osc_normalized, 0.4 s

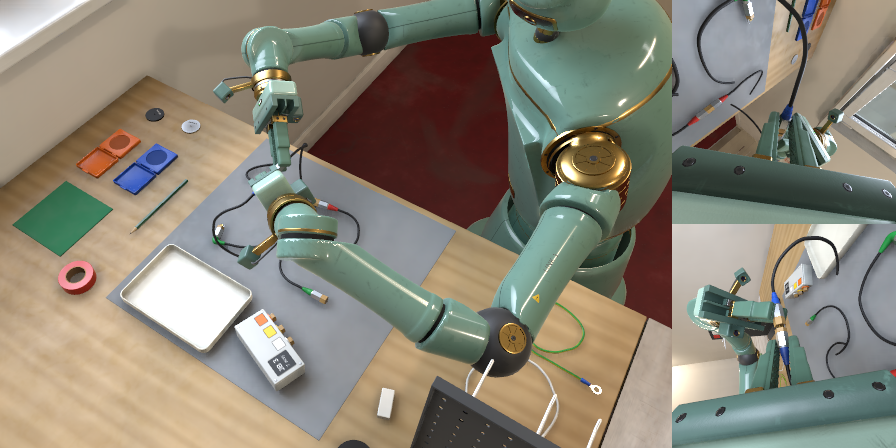R 650 151 161, -10 92 -38, 36 -33 -88, 13. L 674 200 162, 31 -84 -43, 42 -29 86, 13. Camera 594 825 885, -3 -60 -80, -100 5 0

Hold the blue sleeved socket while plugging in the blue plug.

[0.016, 0.033, -0.001, 0.007, -0.003, 0.002, 1.00, 0.000, 0.000, 0.000, 0.000, 0.000, 0.000, 1.00]
